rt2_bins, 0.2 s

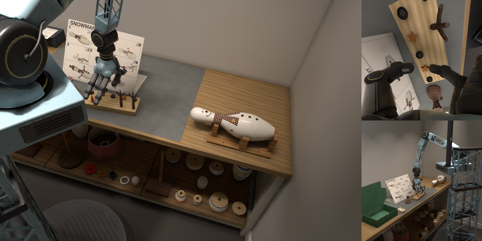R 454 369 86, -1 1 -100, -93 -36 0, 33, tips 0 -30 158, 30 125 157, 0 27 160, -30 125 157. Base. Camera 22 -619 961, 48 51 -71, 79 -61 10

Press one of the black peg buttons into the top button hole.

0 132 124 117 127 127 136 199 128 128 128 128 128 128 128 128 128 128 128 128 128 128 128
